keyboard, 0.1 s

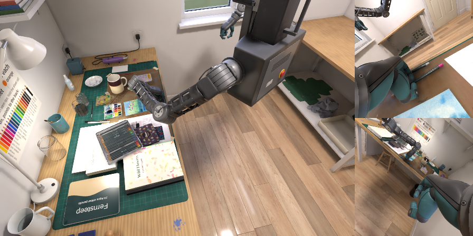R 321 689 1371, 0 100 0, -93 0 -36, 6, tips 18 32 106, 18 62 108, 6 43 74, -10 40 66. L -173 928 988, 9 100 1, -95 9 -30, 1, tips 17 -35 107, 18 -59 108, 7 -44 74, -10 -41 66. Base. Camera 1678, -3 75 67, 100 5 0

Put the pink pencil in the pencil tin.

L> f1 w1 x1 index 0 2 0
